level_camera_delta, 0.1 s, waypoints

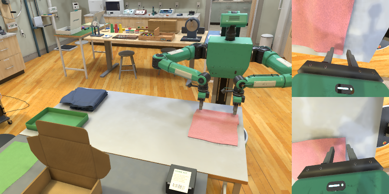R 354 811 1352, -1 100 0, 32 0 95, 41. L 562 812 1281, -1 100 -1, 32 1 95, 43. Base. Camera 854, -2 47 88, 100 3 0

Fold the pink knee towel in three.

R501516503500500500500 L501515502499500500500 B500500500
